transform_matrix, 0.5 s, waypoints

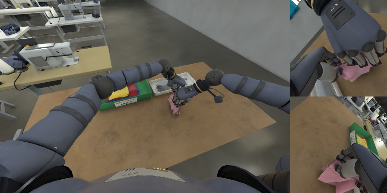R 438 -205 135, 0 2 -100, -6 100 2, 0, tips 16 44 122, 21 59 125, 4 57 125, -13 54 122, -27 56 109. L 539 -202 135, 0 -2 -100, -6 100 -2, 0, tips 16 -44 122, 21 -58 125, 5 -59 124, -13 -56 122, -27 -58 109. Base. Head 0 52. Camera 125 -1 619, 61 0 -79, 0 -100 0
right matrix: -0.998 -0.056 0.003 0.438 -0.056 0.998 0.024 -0.205 -0.004 0.024 -1.000 0.135; gripper: 0.000; thumb: 0.016 0.044 0.122; index: 0.021 0.059 0.125; middle: 0.004 0.057 0.125; ring: -0.013 0.054 0.122; little: -0.027 0.056 0.109
left matrix: -0.998 -0.057 0.005 0.539 -0.057 0.998 -0.017 -0.202 -0.004 -0.018 -1.000 0.135; gripper: 0.000; thumb: 0.016 -0.044 0.122; index: 0.021 -0.058 0.125; middle: 0.005 -0.059 0.124; ring: -0.013 -0.056 0.122; little: -0.027 -0.058 0.109
base: 0.000 0.000 0.000
head: -0.002 0.909

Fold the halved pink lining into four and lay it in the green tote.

right matrix: -0.998 -0.065 0.016 0.442 -0.064 0.998 0.024 -0.187 -0.017 0.023 -1.000 0.188; thumb: 0.017 0.056 0.117; index: 0.021 0.048 0.121; middle: 0.004 0.054 0.123; ring: -0.012 0.053 0.121; little: -0.027 0.055 0.109
left matrix: -0.998 -0.062 0.017 0.544 -0.062 0.998 -0.017 -0.182 -0.016 -0.018 -1.000 0.188; thumb: 0.017 -0.054 0.117; index: 0.021 -0.049 0.122; middle: 0.004 -0.056 0.123; ring: -0.013 -0.055 0.122
